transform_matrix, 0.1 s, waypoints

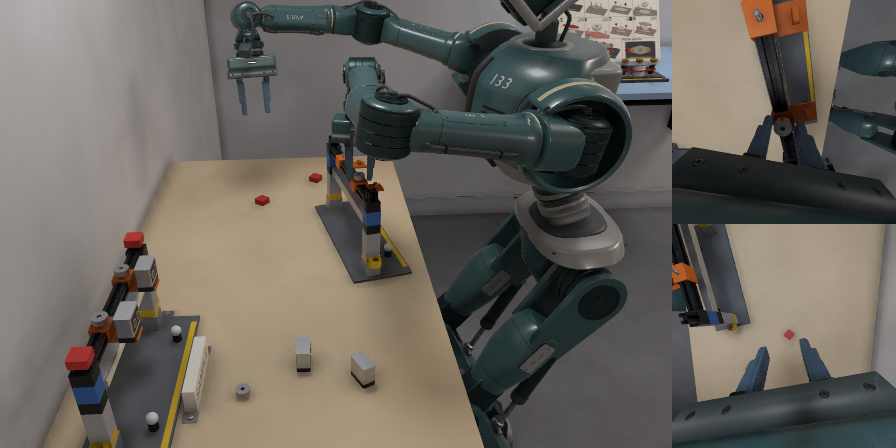R 586 -284 257, -5 26 -97, 98 21 0, 43. L 362 -35 199, 1 0 -100, -98 22 -1, 31. Base. Camera 473 1076 734, -5 -86 -51, -100 6 -1
right matrix: -0.200 0.979 -0.051 0.586 0.944 0.206 0.257 -0.284 0.262 0.003 -0.965 0.257; gripper: 0.043
left matrix: -0.219 -0.976 0.007 0.362 -0.976 0.219 0.000 -0.035 -0.001 -0.007 -1.000 0.199; gripper: 0.031
base: 0.000 0.000 0.000

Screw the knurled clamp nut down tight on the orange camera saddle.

right matrix: -0.203 0.978 -0.039 0.586 0.943 0.206 0.262 -0.285 0.265 0.017 -0.964 0.257; gripper: 0.044
left matrix: 0.086 -0.996 0.001 0.363 -0.996 -0.086 -0.002 -0.035 0.002 -0.001 -1.000 0.199
